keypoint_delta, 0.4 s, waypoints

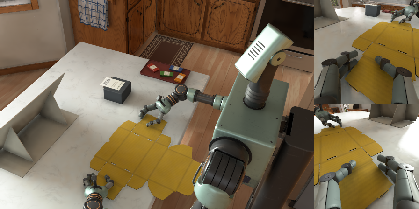R -8 1131 1124, -77 40 -49, -53 0 85, 51, tips 0 -34 146, 12 33 147, -12 35 147. L -193 1131 770, -4 41 91, 100 0 4, 40, tips 0 29 145, 12 -28 146, -12 -29 147. Base. Camera 2073, 3 67 74, 100 -4 0

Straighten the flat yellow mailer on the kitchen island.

R503501490515500490510500475t500500500i500500500m500495499 L556501467474499504484500493t500500500i500500500m500503500 B500500500
